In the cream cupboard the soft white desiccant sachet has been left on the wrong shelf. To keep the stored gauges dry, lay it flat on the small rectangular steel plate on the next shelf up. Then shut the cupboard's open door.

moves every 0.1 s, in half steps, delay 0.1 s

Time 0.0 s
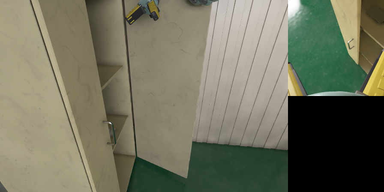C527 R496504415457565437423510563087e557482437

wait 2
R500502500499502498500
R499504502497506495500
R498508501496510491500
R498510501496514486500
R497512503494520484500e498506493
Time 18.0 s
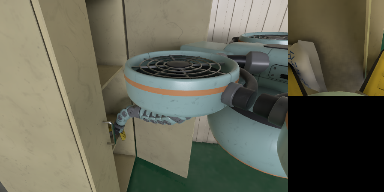C527 R444677449456590505589544489087e503621429

R526506497
R537504494
R548504493
R553506490
R555506491
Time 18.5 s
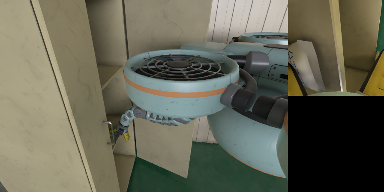C527 R452677448456590505589544489087e512625431

R555504491
R548506491
R540506493
R527506493
R518504495
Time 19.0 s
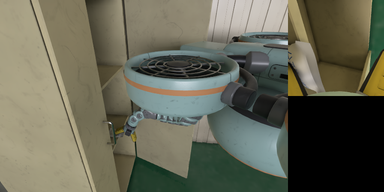C527 R463677446456590506589545489087e526627434

R511504497
hold
hold
hold
hold
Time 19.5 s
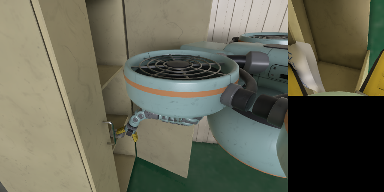C527 R464677446456590505589545489087e528627434

hold
hold
hold
hold
hold
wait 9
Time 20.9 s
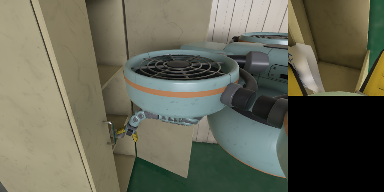C527 R464677446456590505589544489087e528627434

hold
hold
R499502498501498504487
R494498498501498511474
R492492500503500520500
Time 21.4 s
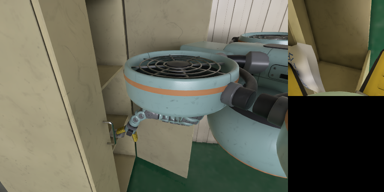C527 R464677446455589505588546489087e528628434

R487488502503500526461
R482486503504500528500
R480484505504498530460
R480484503503498532461
R482486503503498532460
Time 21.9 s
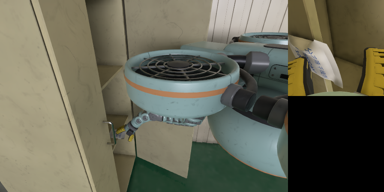C527 R460674447437577507577563491067e534630434

R485488502504500530464
R487488502502500528462
R487488501502500523500
R489490503501500517500
R494494500502500509500
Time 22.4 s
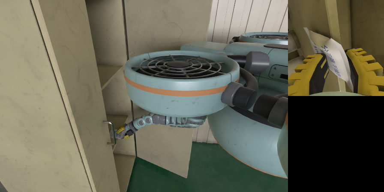C527 R456671447419558508558581493020e538634432

R498498499501500504500
R500500500
R500500500500500500493
R500498500500500500493
R500500500500500500493
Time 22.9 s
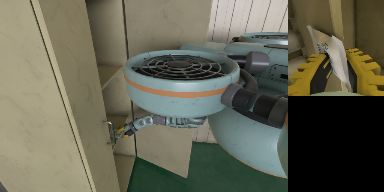C527 R456670447418556509556583494014e539635432

hold
R500500500500500500494
R500502500500500500495
hold
hold
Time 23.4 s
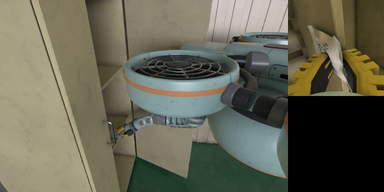C527 R456670448417556509555583494009e539635432

hold
hold
hold
hold
hold
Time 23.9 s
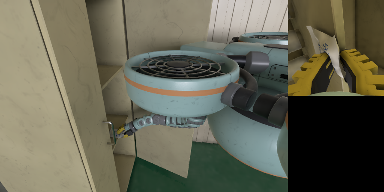C527 R456670448417555509555583494007e539635432

R502502499501500498490
hold
R501502498
hold
hold
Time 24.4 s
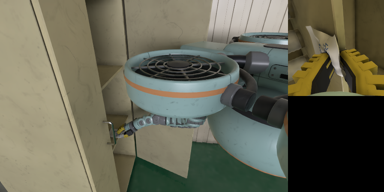C527 R456670448418556509556583495006e539635432

hold
hold
hold
hold
hold
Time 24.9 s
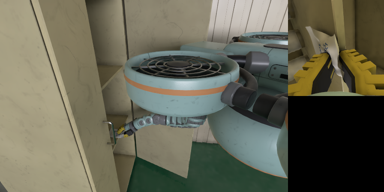C527 R456670448418556509556583495005e539634432

hold
hold
hold
hold
hold
R502484499
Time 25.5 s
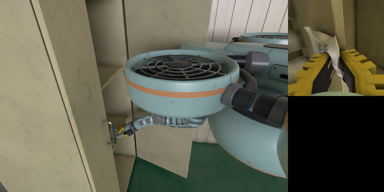C527 R456670448418556509556583494005e539635432

R505464497499500498500
R505448497497498495500
R504444493498496493500
R507448481498490491500
R510456465499484489500
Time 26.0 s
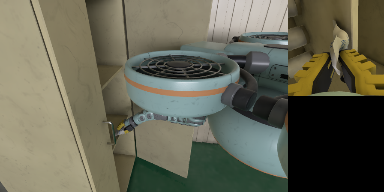C527 R457661447419559508558581494005e540630434

R515472456499478489500
R514482450501474490500
R515490448501474490500
R514490444501472488500
R515490442501472488500
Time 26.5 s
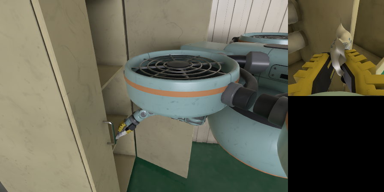C527 R461654436425566494566575506004e541624436

R516492442501472488500
R517490440501470488500
R518490438501468488500e483498493
R516490438503468488500
R516490438503468488500
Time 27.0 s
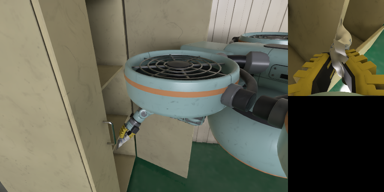C527 R466652420437575477570567526004e539622435

R516492442505470489500
R515492448505474491500
R512494458505480491500
R510494465502484492500
R505496481501490496500
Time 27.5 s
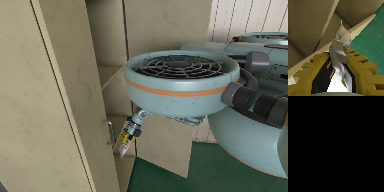C527 R470650406450581469568559544004e535621433

hold
R498498499500498500500
hold
hold
hold
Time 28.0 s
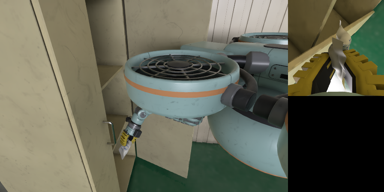C527 R470650405452581467567558546004e533620433

hold
hold
hold
hold
hold
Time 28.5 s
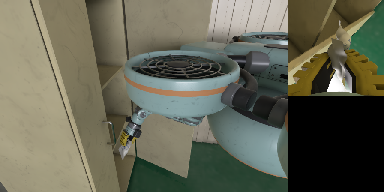C527 R470650405452581467567558546004e533620433

hold
hold
hold
hold
hold
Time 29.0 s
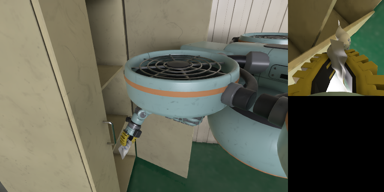C527 R470650405452581467567558546003e533620433

hold
hold
hold
hold
hold
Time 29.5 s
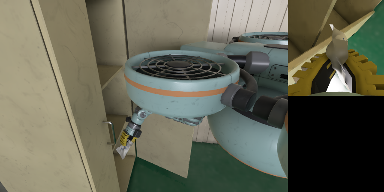C527 R470650405452581467567558546002e533620433

hold
hold
R500494500
R500486500e501488498
R500478500e502478499
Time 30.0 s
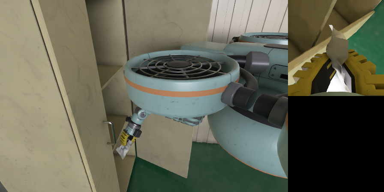C527 R470649405452581467567558546001e533620433

R500470500e502468499
R500462500e502462501
R500454500e500456500
R499448502e499452502
R499444502e498452501
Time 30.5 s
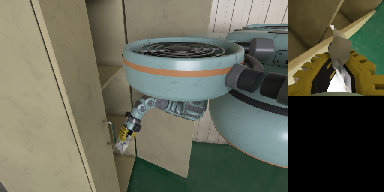C527 R470640405452581467567558546001e533612433

R500450500e499454502
R500456500e500458500
R500458500e500458500
R500456500e500456500
R500458500e502456501
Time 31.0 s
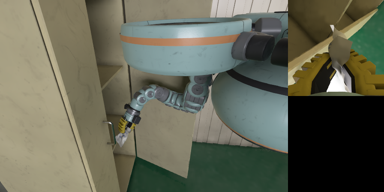C527 R470627405452581467567558546001e533600433

R500458500e502458501
R500458500e500458500
R500458500e502458501
R499460502e502458501
R500460500e502458499
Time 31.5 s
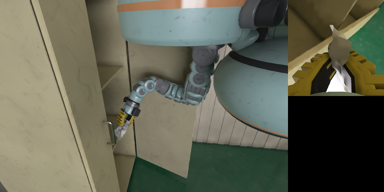C527 R470616405452581467567558546001e533589433

R500456500e502456499
R500452500e500454500
R499454502e500454500
R500454500e500454500
R500454500e500454500
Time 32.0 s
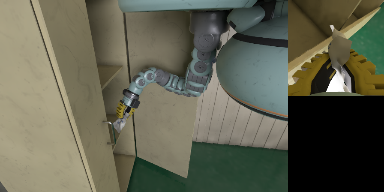C527 R470605405452581467567558546001e533578433

R500452500e500454500
R500452500e500454500
R500454500e500454500
R500456500e502454501
R500456500e502454501
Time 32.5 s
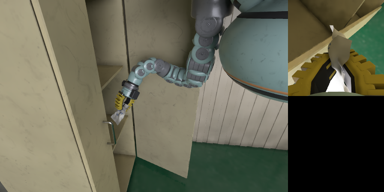C527 R470593405452581467567558546001e533566433

R500454500e500454500
R500452500e500454500
R500454500e500454500
R500456500e500456500
R500458500e500456500
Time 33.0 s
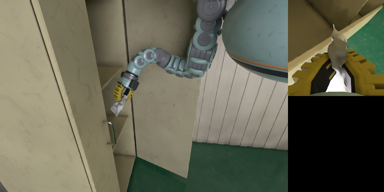C527 R470582405452581467567558546001e533554433

R500460500e502458501
R500466500e502462499
R500476500e502470499
R498484499e502482499
hold
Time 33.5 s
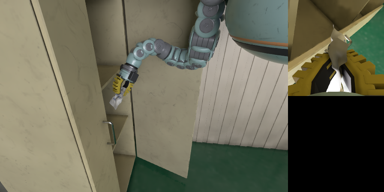C527 R470574405452581467567558546001e533544433

hold
R500498500
hold
hold
hold
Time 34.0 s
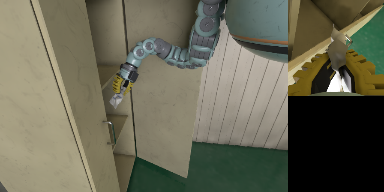C527 R470573405452581467567558546001e533544432

hold
hold
hold
hold
hold
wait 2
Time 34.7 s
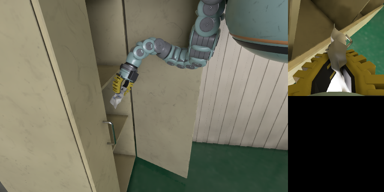C527 R470573405452581467567558546001e533544432

hold
hold
hold
hold
hold
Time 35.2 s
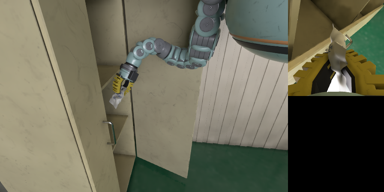C527 R470573405452581467567558546000e533544432

hold
hold
hold
hold
hold
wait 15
